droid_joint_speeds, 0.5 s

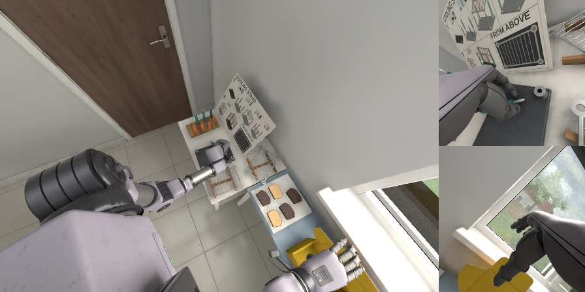R joints -25 3 140 158 40 -165, 427 -211 1128, 62 -24 -74, 75 -7 65, 96, tips 15 -12 123, 26 105 124, 5 106 125, -16 106 122, -40 102 103. L joints -2 4 73 -23 -41 46, 444 354 811, 0 0 -100, -85 -52 0, 8, tips 15 -31 124, 22 -63 126, 5 -44 74, -11 -40 66, -27 -38 60. Torso joints 630. Base. Head 55 65. Camera 195 50 1722, 24 35 -90, 82 -57 0

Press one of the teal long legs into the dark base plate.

[0.00, 0.00, 0.00, 0.00, 0.00, 0.00, 0.00, 0.000, 0.000, 0.000, 0.000, 0.000, 0.000, 0.000, 0.000, 0.000, 0.000, 0.000, 0.000, 0.000, 0.000, 0.000, 0.01, 0.00, -0.03, -0.01, 0.02, 0.01, 1.00, 0.000, -0.012, 0.000, -0.002, 0.010, 0.000, 0.000, 0.000, 0.000, 0.000, 0.000, 0.000, 0.000, 0.000, 0.000, 0.000, 0.000, 0.000, 0.000, 0.00, 0.00]
